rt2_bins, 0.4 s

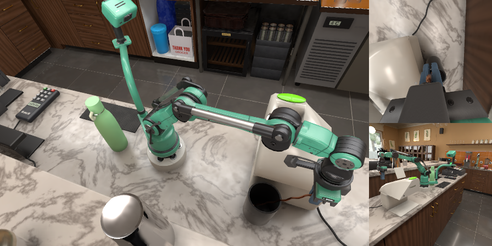R 238 -379 215, 6 -6 -100, -71 -71 0, 5. Camera -41 -430 700, 18 60 -78, 91 -40 -10

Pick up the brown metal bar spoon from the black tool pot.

0 122 136 172 109 112 129 255
